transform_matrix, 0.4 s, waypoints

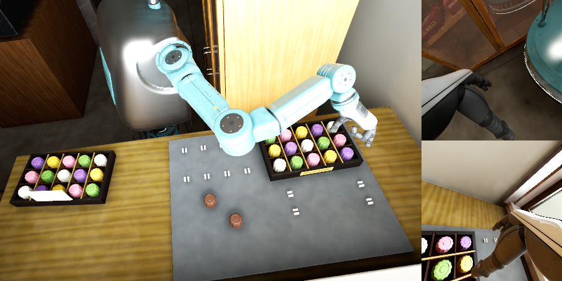R 471 -619 980, 0 3 -100, 55 -84 -3, 60, tips 15 -5 125, 15 98 125, 6 43 74. L 40 350 362, -34 0 -94, -94 0 34, 96, tips 15 12 123, 21 -106 124, 4 -106 125. Base. Camera -64 -896 1642, 20 55 -81, 91 -42 -6
right matrix: 0.838 0.546 0.003 0.471 0.545 -0.837 0.033 -0.619 0.021 -0.026 -0.999 0.980; gripper: 0.060; thumb: 0.015 -0.005 0.125; index: 0.015 0.098 0.125; middle: 0.006 0.043 0.074
left matrix: 0.003 -0.940 -0.341 0.040 -1.000 -0.003 0.001 0.350 -0.002 0.341 -0.940 0.362; gripper: 0.096; thumb: 0.015 0.012 0.123; index: 0.021 -0.106 0.124; middle: 0.004 -0.106 0.125
base: 0.000 0.000 0.000

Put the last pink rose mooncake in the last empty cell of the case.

right matrix: 0.838 0.546 0.002 0.405 0.545 -0.838 0.032 -0.688 0.019 -0.025 -0.999 0.982; gripper: 0.061
left matrix: 0.000 -0.942 -0.336 0.040 -1.000 0.000 0.000 0.350 0.000 0.336 -0.942 0.362
